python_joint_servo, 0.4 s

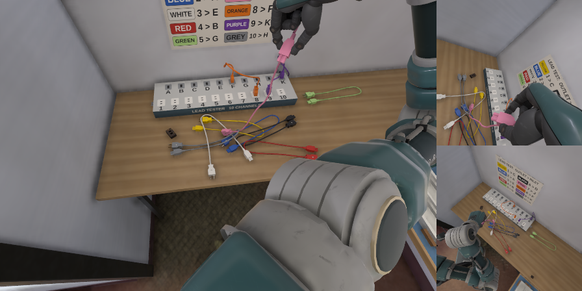R joints -43 67 97 128 96 -105 2, 277 -422 460, 3 -16 -99, 98 18 0, 7, tips 16 30 124, 16 59 125, 7 45 63, -10 43 56, -22 42 51. Torso joints 785. Base. Head -45 57. Camera 100 -55 692, 38 -38 -84, -71 -71 0
arm.servo_j([-0.747, 1.177, 1.697, 2.237, 1.670, -1.825, 0.034])
arm.gripper.move(0.007)
arm.move_thumb(0.016, 0.030, 0.124)
arm.move_index(0.016, 0.059, 0.125)
arm.move_middle(0.007, 0.045, 0.063)
arm.move_ring(-0.010, 0.043, 0.056)
arm.move_little(-0.022, 0.042, 0.051)
torso.move(0.785)
base.move(0.000, 0.000, 0.000)
head.move(-0.783, 1.001)

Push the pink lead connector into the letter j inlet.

arm.servo_j([-0.675, 1.542, 1.746, 2.148, 1.693, -1.915, 0.124])
arm.gripper.move(0.000)
arm.move_thumb(0.018, 0.061, 0.111)
arm.move_index(0.023, 0.029, 0.109)
arm.move_ring(-0.011, 0.044, 0.055)
arm.move_little(-0.021, 0.041, 0.052)
